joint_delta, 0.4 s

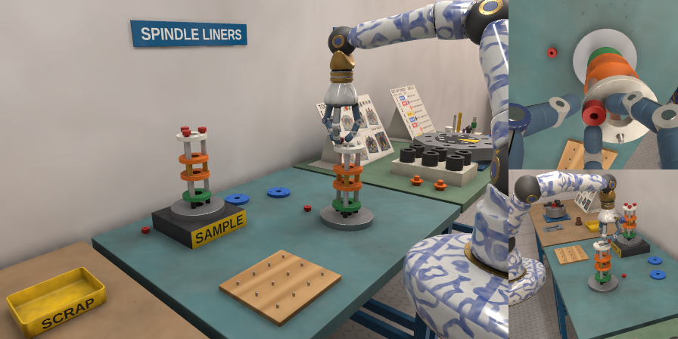R joints 60 39 73 88 -37 81 -157, 520 -107 1060, 0 0 -100, -99 13 0, 27, tips 0 -22 146, 19 11 147, -19 11 146. Torso joints 520. Base. Camera -78 755 1289, 71 -64 -29, -68 -73 -4

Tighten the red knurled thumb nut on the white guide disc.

R501499499502501498502491t500504500i496498500m504498500 B500500500
